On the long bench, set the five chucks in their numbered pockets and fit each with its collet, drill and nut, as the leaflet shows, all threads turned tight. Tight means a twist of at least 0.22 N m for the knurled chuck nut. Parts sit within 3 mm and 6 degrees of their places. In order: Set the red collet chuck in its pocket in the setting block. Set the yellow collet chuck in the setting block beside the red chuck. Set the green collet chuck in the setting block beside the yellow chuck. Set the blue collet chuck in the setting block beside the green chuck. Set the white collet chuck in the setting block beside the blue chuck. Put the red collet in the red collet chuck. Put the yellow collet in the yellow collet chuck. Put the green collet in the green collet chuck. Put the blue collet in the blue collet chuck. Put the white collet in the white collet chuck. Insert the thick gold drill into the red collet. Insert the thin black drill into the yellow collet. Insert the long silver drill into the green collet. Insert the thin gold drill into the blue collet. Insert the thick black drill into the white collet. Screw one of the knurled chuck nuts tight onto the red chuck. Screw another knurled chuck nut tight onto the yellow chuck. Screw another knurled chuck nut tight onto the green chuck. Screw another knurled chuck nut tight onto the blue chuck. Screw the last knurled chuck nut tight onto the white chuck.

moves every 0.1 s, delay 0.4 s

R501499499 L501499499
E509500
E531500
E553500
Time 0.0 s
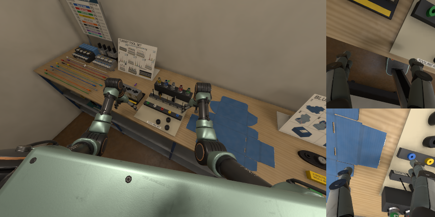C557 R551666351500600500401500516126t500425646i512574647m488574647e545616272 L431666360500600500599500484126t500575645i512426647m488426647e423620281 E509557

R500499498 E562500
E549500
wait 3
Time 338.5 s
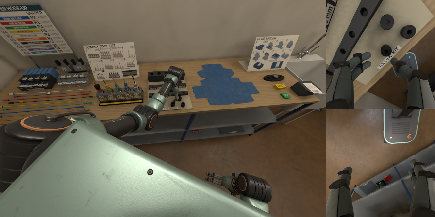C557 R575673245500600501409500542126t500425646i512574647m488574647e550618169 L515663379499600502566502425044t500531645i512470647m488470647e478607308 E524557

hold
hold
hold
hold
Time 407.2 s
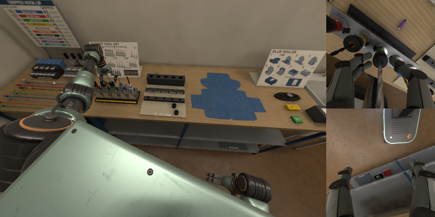C557 R575673245500600501409500542126t500425646i512574647m488574647e551618169 L402642401501600500584500555039t500529645i512473646m488473646e411588322 E524557

hold
Lt500496500i500504500m500504500
Lt500495500
L501498499t500495500i500504500m500504500
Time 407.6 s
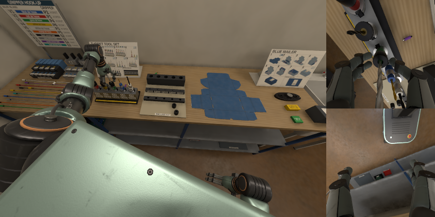C557 R575673245500600501409500542126t500425646i512574647m488574647e551618169 L402642401500600500555500583039t500529645i512473646m488473646e411588322 E524557

Lt500501500i500504500m500504500
Lt500501500i500504500m500504500
Lt500498500i500499500m500499500
Lt500488497i500506498m500506498
Lt500479492i500514495m500514495
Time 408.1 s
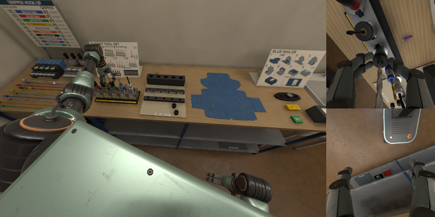C557 R575673245500600501409500542126t500425646i512574647m488574647e551618169 L402642401500600500555500583031t500525646i512477646m488476646e411588322 E524557

L500499499500504500500t500474489i500519493m500519493
L500498498500523500500
L500498498501543500500i500519493m500519493
L500498498501555500500
L500498499501558500500
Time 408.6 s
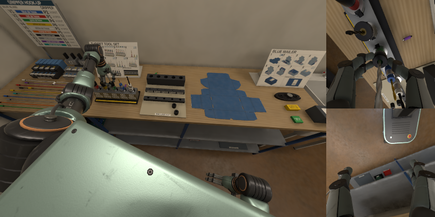C557 R575673245500600501409500542126t500425646i512574647m488574647e551618169 L402642401500600500556500583027t500523645i512479646m488478646e411588322 E524557

L501498499500558500500
L501498499500557500500
L501498499500558500500
L501498499501558500500
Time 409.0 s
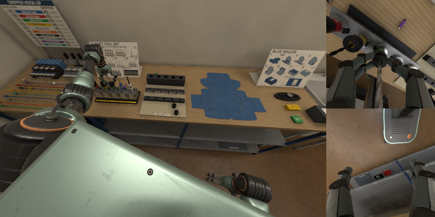C557 R575673245500600501409500542126t500425646i512574647m488574647e551618169 L402642401500600500594500535026t500522645i512479646m488479646e411588322 E524557

L501498499501557500500
L501498498500558500500
L501498498500558500500
L501498499500558500500
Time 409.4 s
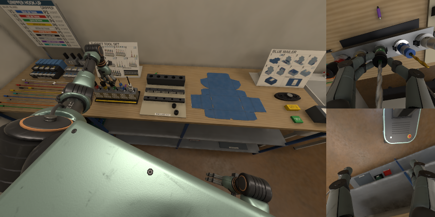C557 R575673245500600501409500542126t500425646i512574647m488574647e551618169 L402642401500600500589500455026t500522645i512479646m488479646e411588322 E524557

L501498499500558500500
L501498499500557500500
L501498498501557500500
L501498498501558499500
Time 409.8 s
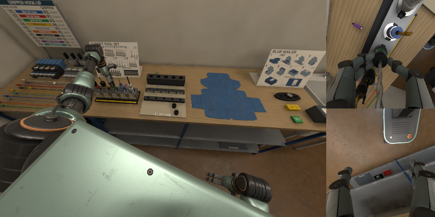C557 R575673245500600501409500542126t500425646i512574647m488574647e551618169 L402642401500600500526500403026t500522645i512479646m488479646e411589322 E524557

L501498499500558500500
L501498499500558500500
L501498499500559500500
L501498499500557500500
